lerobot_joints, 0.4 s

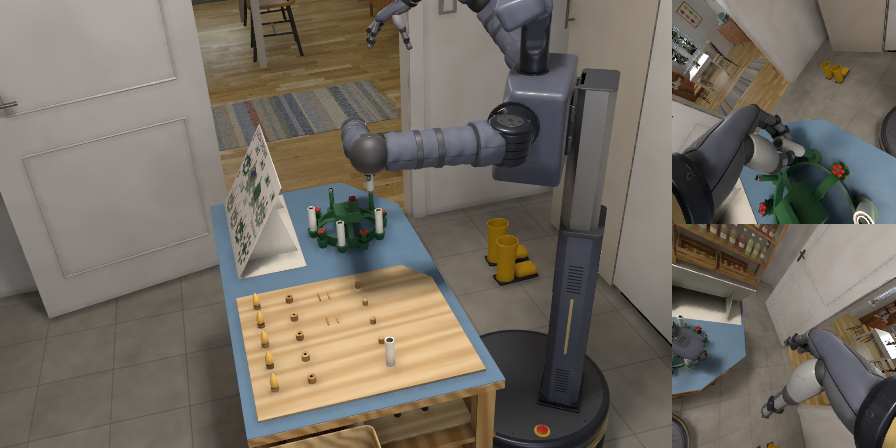R joints 125 45 -81 107 -89 97 -118, 481 -167 480, 0 0 -100, 100 0 0, 96, tips 15 -12 123, 21 106 124, 4 106 125, -13 107 122, -28 104 102. L joints 95 34 -107 101 104 -40 -21, 496 21 150, 0 0 -100, -17 99 0, 13, tips 14 -32 124, 24 -60 125, 5 -61 125, -10 -43 56, -22 -41 51. Torso joints 743. Base. Camera -154 1746 1161, 35 -77 -54, -93 -36 -8
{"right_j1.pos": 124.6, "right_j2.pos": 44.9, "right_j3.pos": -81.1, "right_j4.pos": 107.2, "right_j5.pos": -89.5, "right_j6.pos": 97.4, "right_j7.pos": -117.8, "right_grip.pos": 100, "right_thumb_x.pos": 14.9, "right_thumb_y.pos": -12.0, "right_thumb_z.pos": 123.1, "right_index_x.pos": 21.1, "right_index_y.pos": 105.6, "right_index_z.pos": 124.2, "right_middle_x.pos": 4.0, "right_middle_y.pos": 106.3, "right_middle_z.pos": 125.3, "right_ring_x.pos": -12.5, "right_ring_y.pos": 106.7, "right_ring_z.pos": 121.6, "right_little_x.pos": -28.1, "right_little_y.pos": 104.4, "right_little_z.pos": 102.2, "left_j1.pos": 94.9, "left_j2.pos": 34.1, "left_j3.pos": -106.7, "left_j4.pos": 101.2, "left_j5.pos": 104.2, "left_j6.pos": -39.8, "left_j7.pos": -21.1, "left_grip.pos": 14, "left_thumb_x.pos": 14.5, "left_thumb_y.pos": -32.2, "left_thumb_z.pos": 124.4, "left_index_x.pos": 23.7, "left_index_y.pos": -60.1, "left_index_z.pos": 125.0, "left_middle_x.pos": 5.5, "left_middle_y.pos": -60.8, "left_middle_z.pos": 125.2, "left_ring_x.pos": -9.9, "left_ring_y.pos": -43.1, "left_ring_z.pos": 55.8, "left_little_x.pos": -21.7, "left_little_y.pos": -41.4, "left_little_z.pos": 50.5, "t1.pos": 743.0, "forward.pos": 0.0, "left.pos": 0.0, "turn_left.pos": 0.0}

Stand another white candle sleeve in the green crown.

{"right_j1.pos": 124.6, "right_j2.pos": 45.0, "right_j3.pos": -81.0, "right_j4.pos": 107.2, "right_j5.pos": -89.4, "right_j6.pos": 97.4, "right_j7.pos": -117.8, "right_grip.pos": 100, "right_thumb_x.pos": 14.9, "right_thumb_y.pos": -12.0, "right_thumb_z.pos": 123.1, "right_index_x.pos": 21.1, "right_index_y.pos": 105.6, "right_index_z.pos": 124.3, "right_middle_x.pos": 3.9, "right_middle_y.pos": 106.3, "right_middle_z.pos": 125.3, "right_ring_x.pos": -12.6, "right_ring_y.pos": 106.7, "right_ring_z.pos": 121.6, "right_little_x.pos": -28.1, "right_little_y.pos": 104.3, "right_little_z.pos": 102.2, "left_j1.pos": 94.1, "left_j2.pos": 34.0, "left_j3.pos": -107.0, "left_j4.pos": 101.0, "left_j5.pos": 103.5, "left_j6.pos": -39.2, "left_j7.pos": -21.1, "left_grip.pos": 0, "left_thumb_x.pos": 15.0, "left_thumb_y.pos": -46.1, "left_thumb_z.pos": 120.4, "left_index_x.pos": 22.7, "left_index_y.pos": -54.4, "left_index_z.pos": 123.2, "left_middle_x.pos": 5.4, "left_middle_y.pos": -53.0, "left_middle_z.pos": 121.8, "left_ring_x.pos": -10.1, "left_ring_y.pos": -43.3, "left_ring_z.pos": 55.7, "left_little_x.pos": -21.3, "left_little_y.pos": -41.5, "left_little_z.pos": 50.4, "t1.pos": 743.0, "forward.pos": -0.2, "left.pos": 0.0, "turn_left.pos": 0.0}
